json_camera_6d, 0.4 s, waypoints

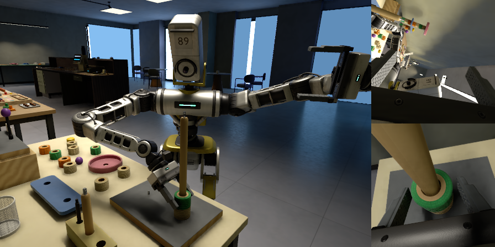R -11 246 742, 60 76 -26, -60 21 -77, 72. L 316 -128 584, -99 -7 9, 3 -91 -41, 110. Base. Camera 533, 2 -96 -28
{"right": {"position": [-0.011, 0.246, 0.742], "rotation": [0.528, -0.619, -0.581, -0.599, 0.213, -0.772], "gripper": 0.072}, "left": {"position": [0.316, -0.128, 0.584], "rotation": [-0.116, 0.404, -0.908, 0.026, -0.912, -0.409], "gripper": 0.110}, "base": [0.000, 0.000, 0.000]}

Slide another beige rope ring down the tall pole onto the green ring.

{"right": {"position": [-0.140, 0.208, 0.811], "rotation": [0.554, -0.622, -0.553, -0.552, 0.223, -0.803], "gripper": 0.072}, "left": {"position": [0.315, -0.128, 0.584], "rotation": [-0.115, 0.404, -0.908, 0.026, -0.912, -0.409], "gripper": 0.110}, "base": [0.000, 0.000, 0.000]}
